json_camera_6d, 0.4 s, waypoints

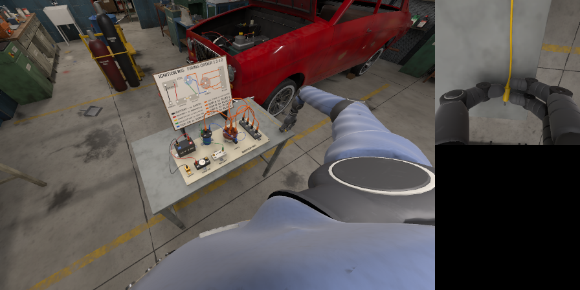R 569 -126 1235, 1 61 79, 84 -44 33, 7, tips 0 -16 158, 15 13 160, -15 14 160. Base. Camera 1722, 0 -61 -79
{"arm": {"position": [0.569, -0.126, 1.235], "rotation": [-0.550, -0.659, 0.512, 0.835, -0.439, 0.332], "gripper": 0.007, "thumb": [0.000, -0.016, 0.158], "index": [0.015, 0.013, 0.160], "middle": [-0.015, 0.014, 0.160]}, "base": [0.000, 0.000, 0.000]}

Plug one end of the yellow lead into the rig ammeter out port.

{"arm": {"position": [0.568, -0.124, 1.237], "rotation": [-0.551, -0.659, 0.513, 0.835, -0.438, 0.334], "gripper": 0.002, "thumb": [0.000, -0.013, 0.157], "index": [0.015, 0.009, 0.159], "middle": [-0.015, 0.010, 0.159]}, "base": [0.000, 0.000, 0.000]}
